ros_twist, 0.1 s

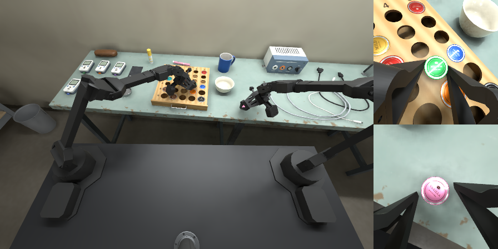R 393 -307 875, 29 20 -94, 57 -82 0, 61. L 525 -26 896, 35 -55 -76, -84 -54 0, 36. Camera -137 1 1493, 55 1 -84, 1 -100 0

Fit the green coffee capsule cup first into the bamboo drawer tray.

right_twist: {linear: {x: 0.001, y: -0.003, z: -0.005}, angular: {x: 0.00, y: 0.02, z: -0.03}}
right_gripper: {position: 0.048}
left_twist: {linear: {x: 0.010, y: 0.006, z: 0.000}, angular: {x: 0.00, y: 0.00, z: 0.00}}
left_gripper: {position: 0.051}
